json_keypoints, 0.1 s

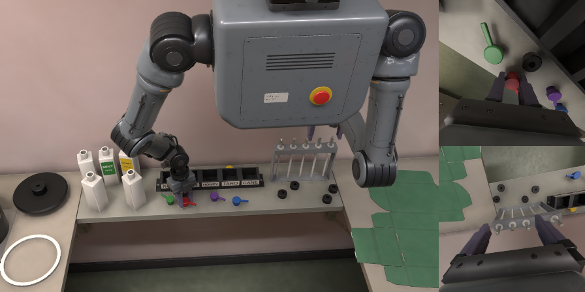R 290 -248 283, 0 0 -100, 0 100 0, 94. L 236 254 32, -15 -8 -99, 48 -88 0, 31. Base. Camera -805 222 1336, 71 -7 -70, -8 -100 1
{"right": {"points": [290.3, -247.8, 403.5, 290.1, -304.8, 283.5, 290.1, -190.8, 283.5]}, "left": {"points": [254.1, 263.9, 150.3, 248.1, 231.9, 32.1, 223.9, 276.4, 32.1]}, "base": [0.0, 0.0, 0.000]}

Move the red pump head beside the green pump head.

{"right": {"points": [290.1, -248.2, 403.6, 290.0, -305.2, 283.6, 290.0, -191.2, 283.6]}, "left": {"points": [255.5, 264.3, 140.6, 242.3, 245.7, 22.3, 232.6, 263.5, 22.3]}}
